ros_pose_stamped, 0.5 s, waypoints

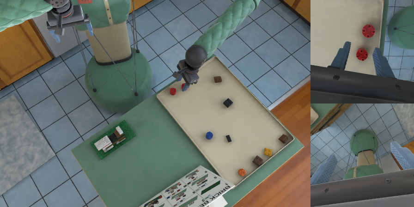R 489 -80 450, 1 0 -100, 0 -100 0, 110. L 590 312 78, 5 -25 -97, -98 -20 0, 47. Camera 1204 79 1335, -40 7 -91, 22 97 -3
right_pose: {position: {x: 0.4891, y: -0.0803, z: 0.4499}, orientation: {x: 1.000, y: 0.000, z: 0.003, w: 0.000}}
right_gripper: {position: 0.1100}
left_pose: {position: {x: 0.5897, y: 0.3122, z: 0.0785}, orientation: {x: 0.769, y: -0.626, z: 0.101, w: 0.080}}
left_gripper: {position: 0.0465}

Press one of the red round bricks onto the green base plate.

right_pose: {position: {x: 0.4899, y: -0.0808, z: 0.4495}, orientation: {x: 1.000, y: 0.000, z: 0.002, w: 0.001}}
left_pose: {position: {x: 0.5767, y: 0.3386, z: 0.0498}, orientation: {x: 0.768, y: -0.627, z: 0.102, w: 0.083}}
